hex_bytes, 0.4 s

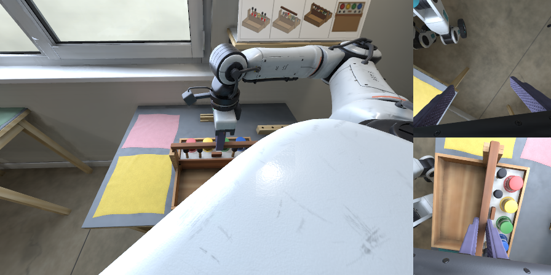R 43 375 284, 0 100 -1, -3 1 100, 17. L -457 292 -124, 0 100 0, -74 0 -67, 128. Base. Head -42 50. Camera 553, 0 77 64, 100 0 0

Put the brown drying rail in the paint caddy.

8027F783D800800800FFF800800800800800800000800800800800800
